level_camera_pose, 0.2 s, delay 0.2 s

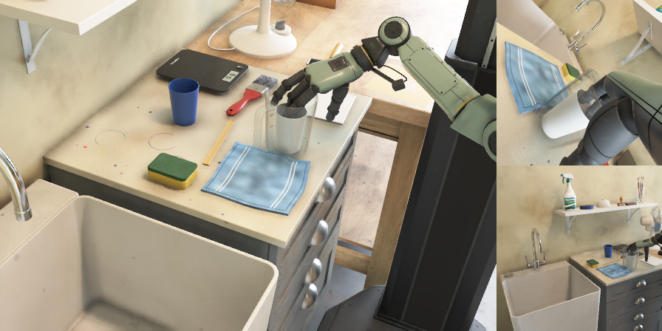R 174 780 1233, -35 93 11, -87 -28 -41, 96, tips 20 -13 147, 27 122 150, 5 83 154, -16 132 143. Camera 867, 3 60 80, 100 -5 0
R544695558465593511413472459096t500500500i500500500m500500500r500500500

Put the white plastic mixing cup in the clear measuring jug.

R544695558465593511413472459104i500504499m500512501
